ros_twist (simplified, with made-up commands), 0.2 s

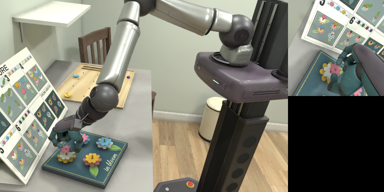R 642 80 877, 1 4 -100, 82 -57 -1, 13, tips 18 27 107, 18 65 108, 6 44 66, -10 42 59, -21 41 53. Base. Camera 660 720 1429, -33 -82 -48, -94 31 11

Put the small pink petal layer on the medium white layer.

twist: {linear: {x: -0.001, y: -0.001, z: -0.022}, angular: {x: 0.00, y: 0.00, z: 0.00}}
gripper: {position: 0.009}
thumb: {thumb_x: 0.000, thumb_y: 0.000, thumb_z: 0.000}
index: {index_x: 0.000, index_y: 0.000, index_z: 0.000}
middle: {middle_x: 0.000, middle_y: 0.000, middle_z: 0.000}
ring: {ring_x: 0.000, ring_y: 0.000, ring_z: 0.000}
little: {little_x: 0.000, little_y: 0.000, little_z: 0.000}
cmd_vel: {linear: {x: 0.000, y: 0.000}, angular: {z: 0.00}}
